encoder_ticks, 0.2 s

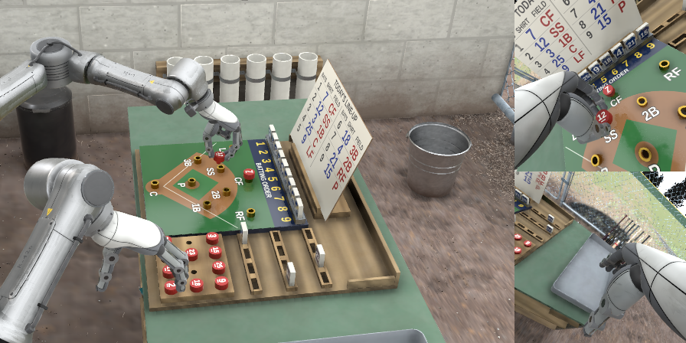R joints 82 88 -35 111 -88 96 -135, 493 -301 1191, 0 0 -100, 100 0 0, 104, tips 9 -10 133, 25 112 135, 7 113 135, -11 113 131. L joints 73 74 -68 95 75 -64 42, 727 398 951, -12 -1 -99, -99 0 12, 22, tips 15 -31 134, 26 -70 135, 6 -69 135, -12 -47 60. Torso joints 623. Base. Camera 474 -1216 2039, 18 80 -57, 98 -18 5
2982,3050,1645,3311,1047,3145,509,104,9,-10,133,25,112,135,7,113,135,-11,113,131,2874,2885,1272,3134,2902,1323,2531,22,15,-31,134,26,-70,135,6,-69,135,-12,-47,60,623,0,0,2048

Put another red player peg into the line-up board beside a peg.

2986,3049,1645,3308,1048,3149,508,104,9,-10,133,25,112,135,7,113,135,-11,113,131,2882,2879,1262,3083,2928,1329,2481,7,17,-51,128,24,-59,132,6,-60,131,-11,-46,60,621,0,0,2048
